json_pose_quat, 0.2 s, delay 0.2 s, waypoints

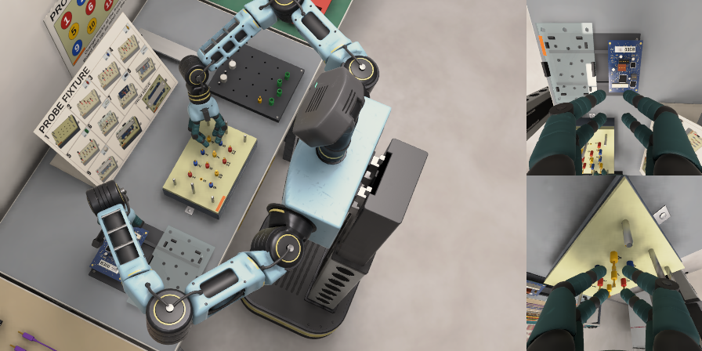R 396 -52 89, -35 36 -87, -71 -70 0, 20, tips 19 -18 131, 19 18 131, -19 16 131, -19 -16 131. L 461 300 179, 0 0 -100, 100 -2 0, 22, tips 19 19 131, 19 -19 131, -19 -19 131, -19 19 131. Base. Camera 11 568 1672, 12 -34 -93, -91 -42 4
{"right": {"position": [0.396, -0.052, 0.089], "rotation": [0.100, -0.891, 0.373, 0.238], "gripper": 0.020, "thumb": [0.019, -0.018, 0.131], "index": [0.019, 0.018, 0.131], "middle": [-0.019, 0.016, 0.131], "ring": [-0.019, -0.016, 0.131]}, "left": {"position": [0.461, 0.300, 0.179], "rotation": [0.000, 0.713, 0.702, 0.000], "gripper": 0.022, "thumb": [0.019, 0.019, 0.131], "index": [0.019, -0.019, 0.131], "middle": [-0.019, -0.019, 0.131], "ring": [-0.019, 0.019, 0.131]}, "base": [0.000, 0.000, 0.000]}

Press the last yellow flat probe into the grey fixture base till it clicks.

{"right": {"position": [0.376, -0.109, 0.151], "rotation": [0.099, -0.891, 0.372, 0.239], "thumb": [0.019, -0.017, 0.130], "middle": [-0.019, 0.018, 0.131], "ring": [-0.019, -0.017, 0.131]}, "left": {"rotation": [0.000, 0.713, 0.701, 0.001], "thumb": [0.019, 0.019, 0.132]}}
